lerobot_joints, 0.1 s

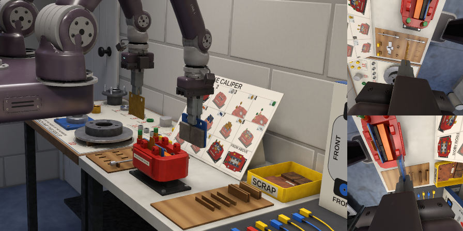R joints -12 33 28 89 -2 30 -76, 464 -107 205, 1 -1 -100, 100 0 1, 5. L joints -2 27 23 103 0 28 -87, 433 173 237, 0 0 -100, -100 0 0, 1. Torso joints 850. Base. Camera -314 -1185 557, 53 81 -25, 84 -54 4
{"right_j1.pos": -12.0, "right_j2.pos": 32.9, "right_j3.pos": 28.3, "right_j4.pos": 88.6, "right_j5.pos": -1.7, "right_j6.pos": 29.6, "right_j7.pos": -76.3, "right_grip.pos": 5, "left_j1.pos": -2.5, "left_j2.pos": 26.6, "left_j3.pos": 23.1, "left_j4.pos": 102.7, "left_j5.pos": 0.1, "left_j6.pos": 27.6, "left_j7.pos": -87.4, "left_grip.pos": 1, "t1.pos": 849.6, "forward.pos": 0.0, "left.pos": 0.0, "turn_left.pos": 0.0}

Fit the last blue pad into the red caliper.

{"right_j1.pos": -19.0, "right_j2.pos": 32.4, "right_j3.pos": 27.9, "right_j4.pos": 88.6, "right_j5.pos": -0.8, "right_j6.pos": 30.9, "right_j7.pos": -70.0, "right_grip.pos": 0, "left_j1.pos": -2.4, "left_j2.pos": 26.5, "left_j3.pos": 23.1, "left_j4.pos": 102.8, "left_j5.pos": 0.1, "left_j6.pos": 27.5, "left_j7.pos": -87.5, "left_grip.pos": 0, "t1.pos": 849.7, "forward.pos": -0.2, "left.pos": 0.0, "turn_left.pos": 0.0}
